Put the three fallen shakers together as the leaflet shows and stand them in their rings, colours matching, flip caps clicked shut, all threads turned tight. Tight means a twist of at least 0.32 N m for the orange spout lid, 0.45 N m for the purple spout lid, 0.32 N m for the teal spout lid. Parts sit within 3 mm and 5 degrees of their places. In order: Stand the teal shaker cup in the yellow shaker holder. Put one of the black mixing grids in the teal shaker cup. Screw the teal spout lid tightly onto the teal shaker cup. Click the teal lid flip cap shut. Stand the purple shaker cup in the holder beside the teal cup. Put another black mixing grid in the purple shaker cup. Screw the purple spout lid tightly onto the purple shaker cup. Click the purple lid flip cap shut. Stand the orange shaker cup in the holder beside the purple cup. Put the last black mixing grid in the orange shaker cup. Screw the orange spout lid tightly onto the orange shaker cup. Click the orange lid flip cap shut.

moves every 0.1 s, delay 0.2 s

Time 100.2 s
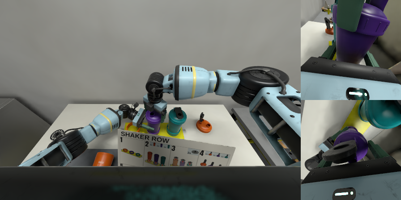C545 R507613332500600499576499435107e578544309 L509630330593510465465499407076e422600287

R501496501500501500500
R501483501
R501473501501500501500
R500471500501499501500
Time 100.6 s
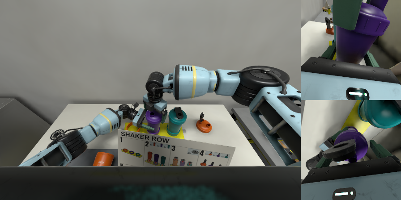C545 R507612332500600499575499434110e578544309 L509630330593510465465499406076e422600287

R500477500
R500488500
hold
hold
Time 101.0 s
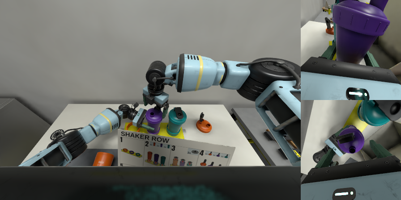C545 R507601332499600501576501434110e580538309 L509630330593510465465499406076e421600287

hold
R499482499500500500460 L501500500
R499464499499500499460 L500500500
R501457502499500499460 L499500499
R506463507499500500460
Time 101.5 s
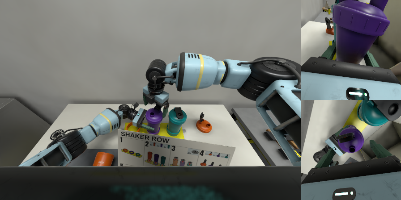C545 R507598332500600500575501434108e580537309 L509630330593509465465499406076e421600286

R517475519500500500460 L498500499
R526490529500500500460 L498500499
R528503532500500500460
R525511528500500500464
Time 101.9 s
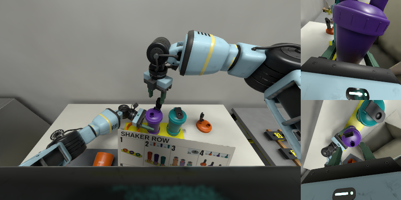C545 R510582336500600500576500434050e581529307 L509630330593509465465500406076e421600286

R516517518
R507519508
R498516499
R493511493
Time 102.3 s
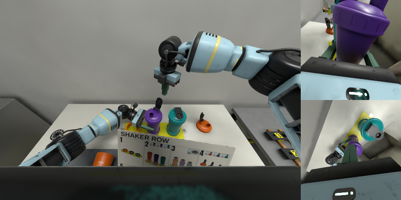C545 R520586347500600499575499434000e585533307 L508630330593509465465500406076e420601286

R489506488
R486502484
R481500478
R477500473
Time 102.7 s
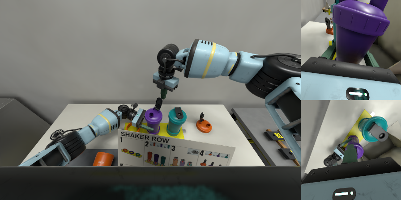C545 R518591345500600500576500434000e584535307 L508630330593509465465500406076e420601286

R477505473
R479511476
R484516482
R489518488e492505502
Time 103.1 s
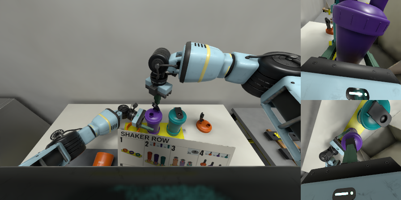C545 R509592334500600500576500434000e580535308 L508630330593509465465500406076e420601286

R494516493
R497513496
R498509498
R499507499
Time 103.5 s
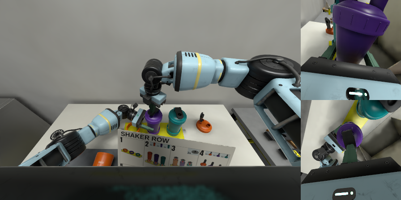C545 R503599328500600500575500434000e577537309 L508630330593509465465500406076e420601286

hold
hold
hold
R501490500500500500540 L500500500500500500530
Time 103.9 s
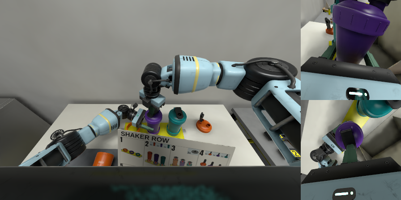C545 R503602328500600500575500434000e577538309 L508630330593509465465500406076e420601286

R504478500500499500540
R517467503500493500540
R533466504500487500540
R549472506500482500540
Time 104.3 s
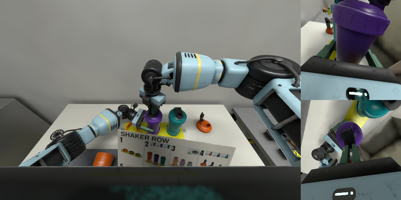C545 R504597328500600500576500435016e577536309 L508630330593509465465500406099e420601286

R558481507500477500540
R561489508500475500540
R561495508500474500536 L498500500
R561505508500473500500 L489499504
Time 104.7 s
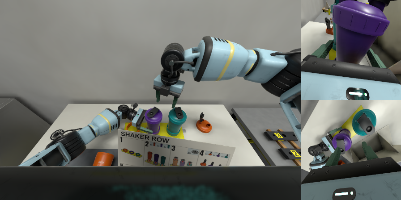C545 R523585330500600500590500457074e594531304 L508630330593509465465500406106e420601286

R560515507499473500500e540510475 L476498509
R556526507499473499500 L460497513498500503500
R551534507500473499500 L448496513495500507500
R546541506501474500500 L445496504487499518500
